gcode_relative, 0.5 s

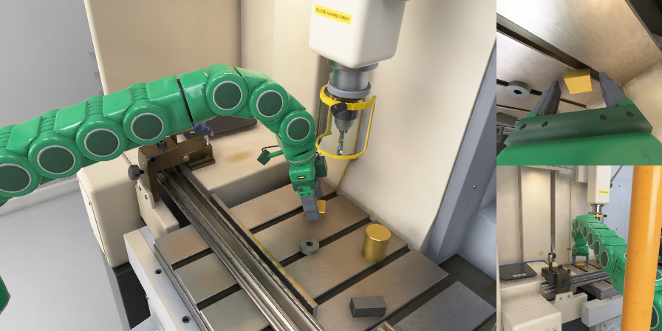R 856 411 23, 31 0 -95, 0 100 0, 74. Camera 865 -332 622, -18 81 -56, 98 21 0

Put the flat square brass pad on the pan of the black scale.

G91 G1 X-0.7 Y0.0 Z-0.4 A0.0 B0.0 C0.0 S31.7
